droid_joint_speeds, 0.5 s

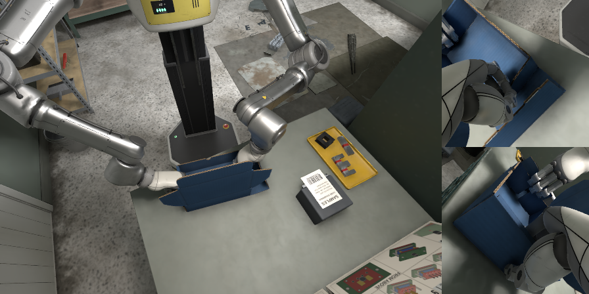R joints 71 48 -105 96 127 -3 -79, 620 -117 26, 34 16 -93, -3 99 16, 4, tips 17 42 132, 25 62 134, 6 64 134, -11 65 131. L joints 40 32 -48 100 56 -92 -42, 592 159 72, 12 46 -88, 13 87 48, 0, tips 25 -81 115, 23 -91 113, 5 -91 120, -14 -84 114. Torso joints 878. Base. Camera 895 -21 766, -51 9 -86, 22 97 -3

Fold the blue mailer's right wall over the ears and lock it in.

[0.43, -0.27, -0.59, 0.04, 0.33, 0.33, 0.03, 0.93, 0.003, -0.042, 0.016, 0.005, 0.027, 0.008, 0.000, 0.016, 0.006, 0.000, 0.018, 0.005, 0.00, 0.00, 0.00, 0.00, 0.00, 0.00, 0.00, 1.00, 0.000, 0.000, 0.000, -0.002, -0.017, 0.002, 0.001, -0.001, -0.002, 0.000, 0.000, 0.000, 0.000, 0.000, 0.000, 0.000]
